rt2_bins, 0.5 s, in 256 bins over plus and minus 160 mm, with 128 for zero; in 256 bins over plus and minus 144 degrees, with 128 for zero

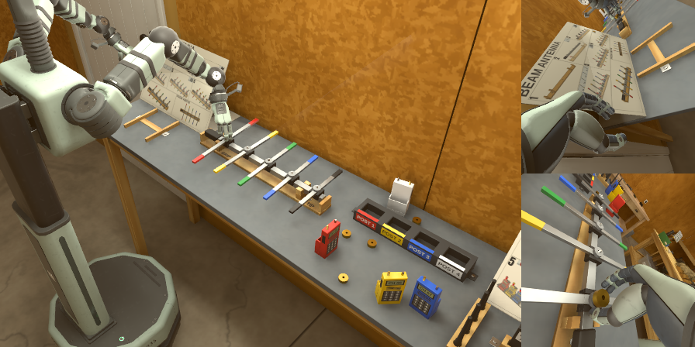R 497 -239 89, 0 2 -100, -56 -83 -1, 36, tips 12 14 105, 20 63 106, 5 63 105, -8 34 55. L 520 363 130, 0 0 -100, -50 86 0, 35, tips 13 -16 104, 20 -63 105, 6 -64 106, -8 -34 56. Base. Camera -375 -1242 1031, 55 53 -65, 68 -73 -2

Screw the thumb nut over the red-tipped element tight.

0 129 128 128 128 128 183 140 128 128 128 128 128 128 128 128 128 128 128 128 128 128 128 128 128 128 144 128 128 128 128 128 128 128 128 128 128 128 128 128 128 128
